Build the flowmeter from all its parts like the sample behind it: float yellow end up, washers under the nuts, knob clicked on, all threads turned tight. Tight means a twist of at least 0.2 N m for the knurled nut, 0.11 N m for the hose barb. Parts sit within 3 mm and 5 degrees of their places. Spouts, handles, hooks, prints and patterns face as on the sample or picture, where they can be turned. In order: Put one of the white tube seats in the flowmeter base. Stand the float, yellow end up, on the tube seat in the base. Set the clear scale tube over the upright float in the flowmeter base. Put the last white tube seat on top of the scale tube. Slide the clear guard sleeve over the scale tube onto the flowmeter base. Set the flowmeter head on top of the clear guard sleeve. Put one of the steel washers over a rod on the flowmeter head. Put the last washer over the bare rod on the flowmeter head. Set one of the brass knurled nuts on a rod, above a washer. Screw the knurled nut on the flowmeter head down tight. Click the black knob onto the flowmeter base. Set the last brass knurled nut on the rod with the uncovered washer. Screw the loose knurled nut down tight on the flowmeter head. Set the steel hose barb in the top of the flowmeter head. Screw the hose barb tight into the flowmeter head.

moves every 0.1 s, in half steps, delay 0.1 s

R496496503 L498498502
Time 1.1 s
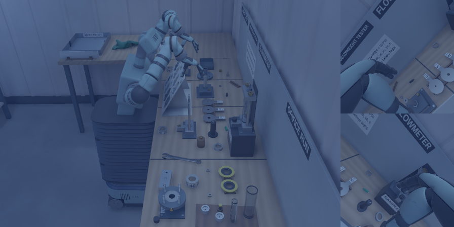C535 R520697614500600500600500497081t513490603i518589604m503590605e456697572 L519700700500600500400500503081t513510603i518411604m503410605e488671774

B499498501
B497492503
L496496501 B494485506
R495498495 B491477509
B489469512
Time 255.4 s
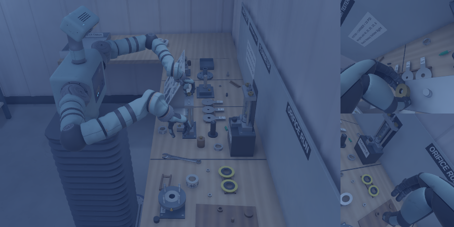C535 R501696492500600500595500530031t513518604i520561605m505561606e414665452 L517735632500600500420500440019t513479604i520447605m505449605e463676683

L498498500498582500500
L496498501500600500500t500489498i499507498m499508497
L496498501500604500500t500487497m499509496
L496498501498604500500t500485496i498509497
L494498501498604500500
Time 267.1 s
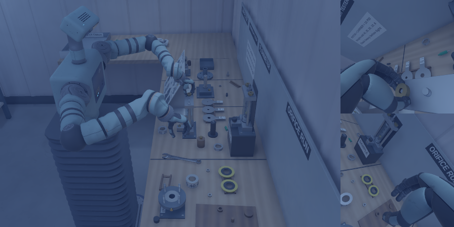C535 R501696492500600500595500530031t513518604i520561605m505561606e415665452 L517735632500600500419500441019t513479604i520447605m505448605e463678684

L496498503498600500500t502481494i498510497m500508496
L496498503500604498500t501479493i498511496m500510496
L496498501500604500500t501477491i498513495m500511495
L496498501498606500500t499476491i498515495
L496498501498604500500m500512494
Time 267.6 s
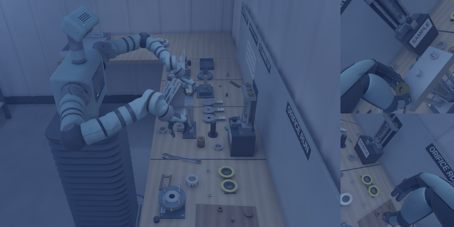C535 R501696492500600500595500530031t513518604i520561605m505561606e414666452 L517735632499600501403499526017t515477604i520446605m505448605e451679698

L496498501498604500500i497516494
L494498499498604500500
L491496496498604500500t500477491i497521492m500510496
L487496494498606500500i498523492m500507498
L485496497498606502500t506482494i497525491
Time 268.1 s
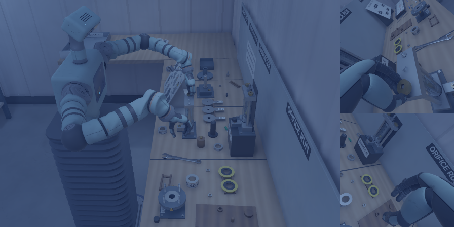C535 R502696492500600500595500530031t513518604i520561605m505561606e414665452 L518735633500600501467499594008t509470602i519443606m505456601e452682696

L482496499500606502500t507482493i497521493m500504498
L480496502500606500500
L481496506500606500500t507480492i503521494m500503499
L482496511502598500500i499522493m499504499
L484496513502562500500
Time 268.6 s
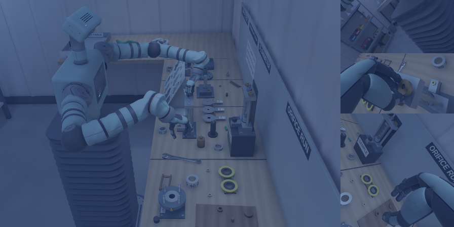C535 R502697491499600500595500530031t513518604i520561605m505561606e413665452 L518735631500600499561501579002t507468602i521445606m505462600e467686676

hold
L491498520502506500500t510479491i496522492m500506497
hold
hold
Lt512478491i489519493m500508496
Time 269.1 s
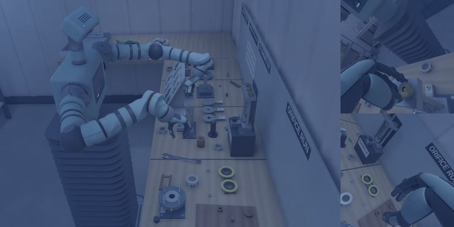C535 R501696491500600501595500530031t513518604i520561605m505561606e414665452 L517735630500600499580501559000t504466601i528450606m504461602e470685669

Re510524500
Re516548501 Li489520493e501498496
Re519562503 Lt511477489i488521492m499509495
Re521564506
Re526562511 Lt511479490i488521492m499509495
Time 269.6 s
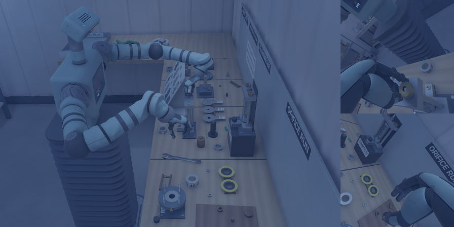C535 R502696491500600501595500530031t513518604i520561605m505561606e417673452 L517735630500600499581501559000t504464601i528450607m505461603e470685668

Re520546511
hold
Lt512482492i490523491
Li491524491m499511493
hold
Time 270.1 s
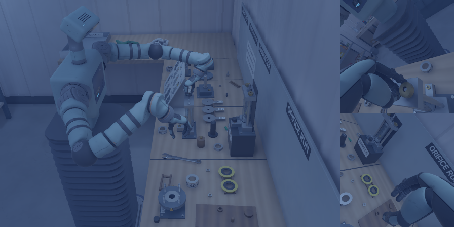C535 R502696491500600501595500530031t513518604i520561605m505561606e420682453 L517734630500600499581501559000t502461600i525448608m505459604e470684669

Rt500498500i500503500m500503500 Lm499511493
R495484507t500495500i500505500m500505500 Lt512491497i493516494m500504496
R495476507 Lt511508503i495502498m501490500
R493478505500502500500t500497500 Lt509520505i495492498m500481501
R490484502500504500500 Lt509520504i496489498m500481501
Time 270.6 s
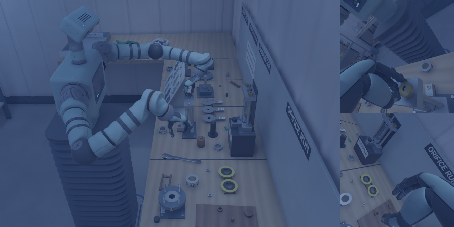C535 R501694491500600501595500530039t512514604i520565605m505565606e420681453 L517735630500600499580500559001t504465601i524446607m505456604e470685669

R486490499498508500500 Lt509517503i497492497m501480502
R481500495498514498500 L486496513t504508501i497495498m501480503
R475516488500522498500 L485484507t501503500i498499499m501484502
R475534476500528500500 L494474501500498500500i500501501m501497501
R476550468500532500500e462510491 L502468498500490500500m500504500
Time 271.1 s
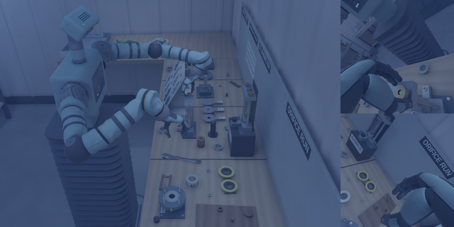C535 R497695489500600500599500517040t512513604i520566605m505566606e415679452 L516733633500600500580500560036t513483605i519437604m505432605e469684670

R475556466500534500500 L502464500500480502500m500506500
R472556469500536500500 L499462508500472502500i500501500
R468552471500536500500 L497460517500468500500m500502500
R465550474498536500500 L493460526500466498500
R464552472498538500500 L492460532500466500500
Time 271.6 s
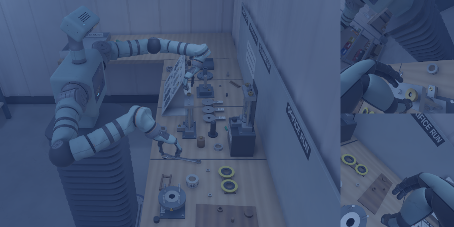C535 R490712479500600501599500483040t512513604i520566605m505566606e402679449 L517723634500600500564500577033t513483604i520438605m505438605e467679676

R468552471500538500500e480514500 L496462535498464500500
R472554471500536502500 L498464535498464500500
R472558471498536502500 L496464535500464500500
R473558472498536500500 L496462535500464500500
R475558476498536500500 L497462537500464500500e472474536
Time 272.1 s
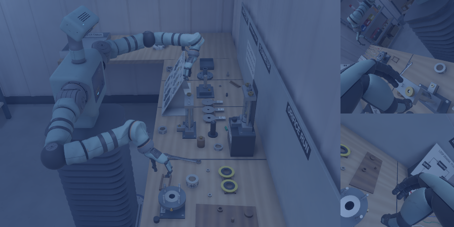C535 R483728471500600500586500449040t512513604i520566605m505566606e396682448 L516713644500600500534500594033t513483604i520438605m505438605e460675689

R478558480498536500500 L495462538500464500500
R478564482500532500500 L494462536500464500500
R480572481500526500500 L496462535500464500500
R481586483 L496464535500464500500
R483596485 L494462536498464500500
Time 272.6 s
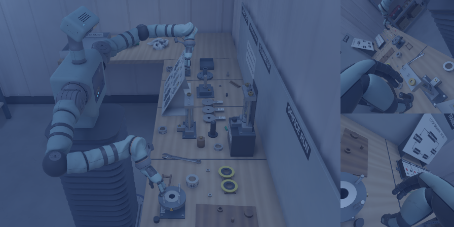C535 R477747465500600500568500427040t512513604i520566605m505566606e394692450 L515704654500600500500500600033t513483604i520438605m505438605e451668698

R488602488 L494462536500464500500
R493600495 L496462535500464500500
R496590499 L496462535500464500500
R498574500 L496462535500464500500
R498552500 L496464535500464500500
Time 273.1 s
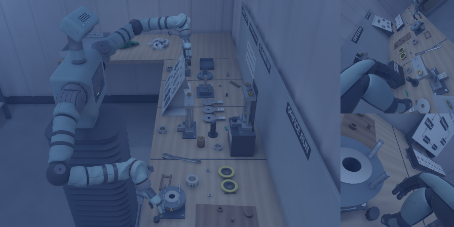C535 R475774463500600500568501427040t512513604i520566605m505566606e391708455 L515694663500600500465500594033t513483604i520438605m505438605e441662705

R496530501 L494462536500462500500
R498512500500502498500 L494462536500464500500
L494462534500466500500
R498498500500500500500 L495466529500468500500
L496472525500474500500
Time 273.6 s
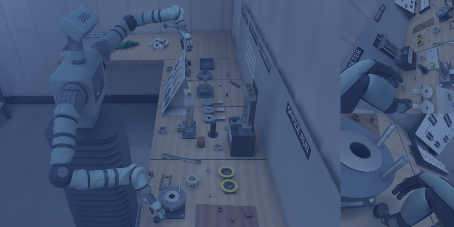C535 R475780463500600500568500427040t512513604i520566605m505566606e391714458 L514684673499600500436500577033t513483604i520438605m505438605e433656708

L497480517500482500500
L498488511500488500500
hold
R498496500 L498496500
hold
hold
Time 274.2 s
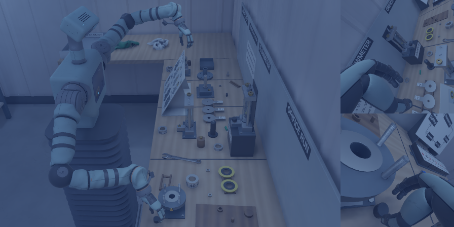C535 R475780463500600500568500427040t512513604i520566605m505566606e391714458 L514681676499600500426500568033t513483604i520438605m505438605e430654709

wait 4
L496496499
hold
hold
hold
R496504503
R495514507
R495524507
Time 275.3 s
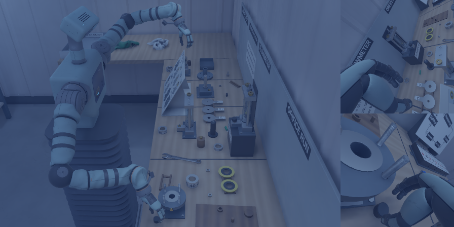C535 R475781464500600500568500427040t512513604i520566605m505566606e391714458 L514681676499600500426500568033t513483604i520438605m505438605e430654709

R497528505
R499522504
R498514500
R498506500
hold
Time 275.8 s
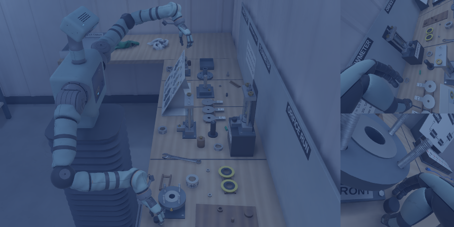C535 R475787465500600500568500427040t512513604i520566605m505566606e391718460 L514681676499600500426500568033t513483604i520438605m505438605e430654709

hold
Rt500504500i500497500m500497500
Rt500506500i500495500m500494500
Ri500495500
Rt500505500i500495500m500494500
Rt500504500i500495500m500494500
Rt500504500i500495500m500494500
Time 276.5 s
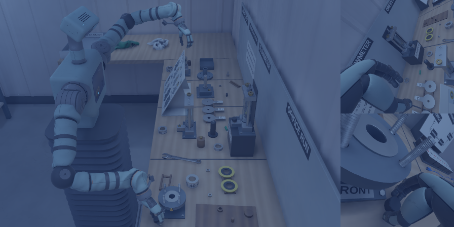C535 R475788465500600500568500427029t513519604i520561605m505560606e391718460 L514681676499600500426500568033t513483604i520438605m505438605e430654709

Rt500504500i500494500m500494500
Rt500502500i500494500
Rt500499500i500494500m500499499
Rt500503499i500499499m500497498
Rt501509498i499499499m500496498
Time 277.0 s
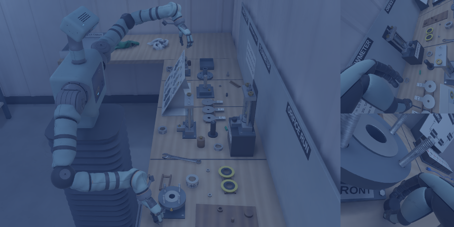C535 R475788465500600500568500427021t513520605i520553606m505554606e391718460 L514681676499600500426500568033t513483604i520438605m505438605e430654709

Rt501511498i499499499m500496499
R498496500i499497499
R498486500m500495499
R498470500
R498446500e501470484
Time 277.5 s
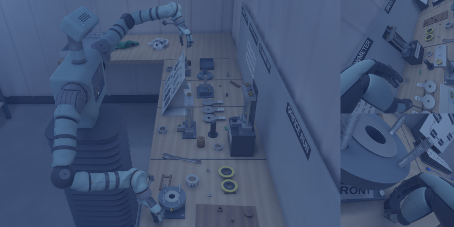C535 R475787465500600500568500427020t513522605i520554605m506554606e391718460 L514681676499600500426500568033t513483604i520438605m505438605e430654709

R498424498e500458478 L498498500
R498406500i500496499e500450476
R500394502t500510498i499495499m499494498e503444473
R501390506t500511497m499494497e507438474
R503394514
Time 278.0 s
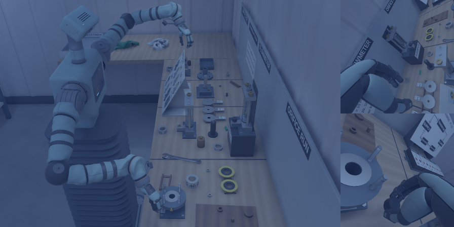C535 R475765465500600500568500427019t513522605i520554605m506554606e390706454 L514681676499600500426500568033t513483604i520438605m505438605e430654709

R504416522500492500500
R503446528500484500500
R503468526500476500500
R504480522500470500500
R504486520500468500500
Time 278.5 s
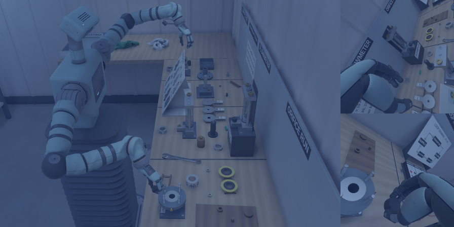C535 R476747471500600500576499435019t513522604i520554605m505554605e392694450 L514681676499600500426500568033t513483604i520438605m505438605e430654709

R502490522500466500500
R503490526500462500500
R503492528500462500500
R503494530502462500500
R506496531502462500500
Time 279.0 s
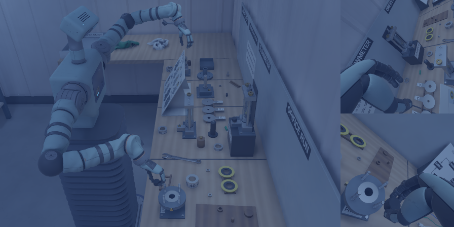C535 R477744478500600499593499464019t513522604i520554605m505554605e391690449 L514681676499600500426500568033t513483604i520438605m505438605e430654709

R506498531500462500500
R504498534500462500500
R504500534502462500500
R504502532502464500500
R503502530500464500500
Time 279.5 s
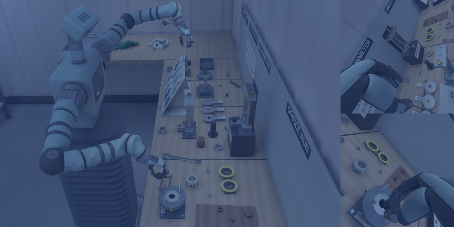C535 R479744487500600499600500500019t513522604i520554605m505554605e392689449 L514681676499600500426500568033t513483604i520438605m505438605e430654709

R505504528500464500500
R504508524502464500500
R502508520502466500500
R501510518500470500500
R502518520500474500500
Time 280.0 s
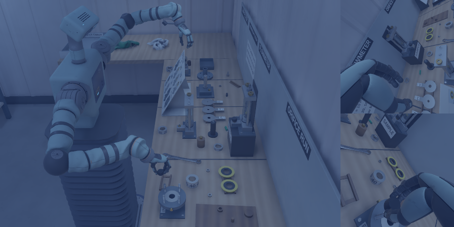C535 R481747494501600500594500533019t513522604i520554605m505554605e396690449 L514681676499600500426500568033t513483604i520438605m505438605e430654709

R502538522500484500500
R502556522
R501550514500498500500
R497532507
R496512501
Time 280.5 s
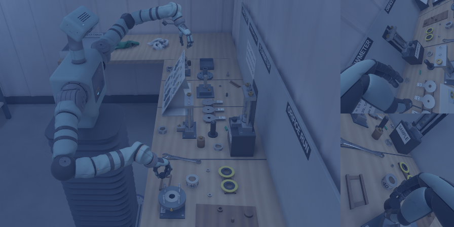C535 R482758499500600500589500546019t513522604i520554605m505554605e399700452 L514681676499600500426500568033t513483604i520438605m505438605e430654709

hold
hold
R498498500t499511497i500494498m500495499
hold
B500504500
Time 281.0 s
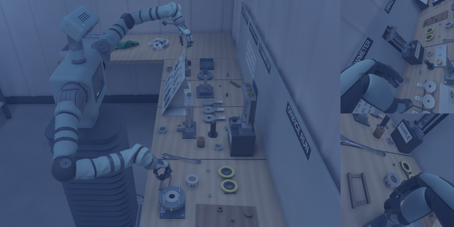C535 R481760499500600500589500546019t513522604i520554605m505554605e399701453 L514681676499600500426500568033t513483604i520438605m505438605e430654709

B500512500
B500520500
B500528500
B501536500
B501544500
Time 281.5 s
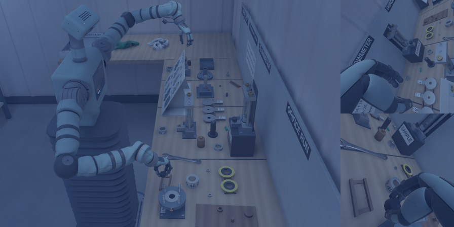C535 R482760506500600500589500546019t511523604i521553605m505555606e399701461 L514680683499600500426499568033t513483604i520438605m505438605e430654718

B500550499
Rt502511497m500493497 B500555499
L496496501 B501560500
B501563500
B501566500
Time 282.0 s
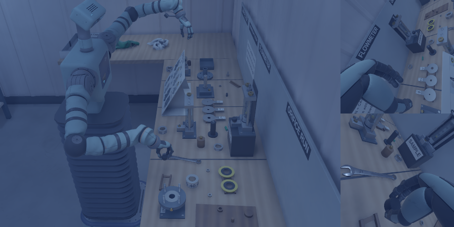C535 R483760535500600500589500545019t511522604i521553605m505554606e400701489 L516680712499600500427500568033t513483604i520438605m505438605e432654746

B501568500
B501569500
B501569499
B500568499
B500565500
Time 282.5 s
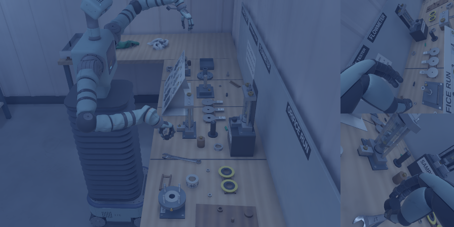C535 R486760573500600499589500545019t512522604i521553605m505554606e402701527 L518681750499600500427500568033t513483604i520438605m505438605e434654783

Rt502511497m500494498 B501561500
B501557500
B500552500
B500546500
B501539500
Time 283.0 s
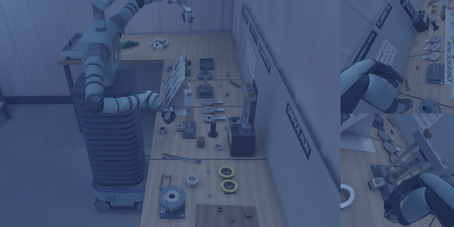C535 R487760607500600499589500545019t512522604i521553605m505554606e404701560 L520681784499600499427500568033t513483604i520438605m505438605e436654816

B501531500
B500524500
B500516500
B500507500
hold
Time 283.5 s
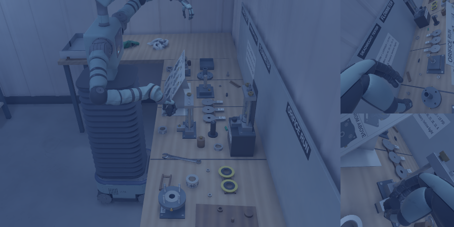C535 R488760623500600499589500545019t513522604i521553605m505554606e405701576 L521681800499600499427500568033t513483604i520438605m505438605e437654833

hold
hold
hold
hold
hold
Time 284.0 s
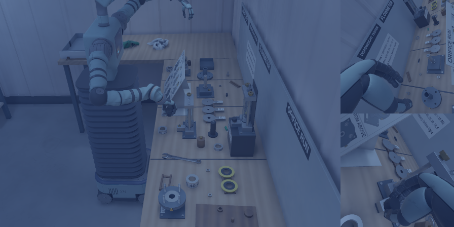C535 R488760622500600500589500545019t513522604i521553605m505554606e405701576 L521680799499600500427500568033t513483604i520438605m505438605e437654833

hold
hold
hold
R500498498500496500500
R500498500500490500500
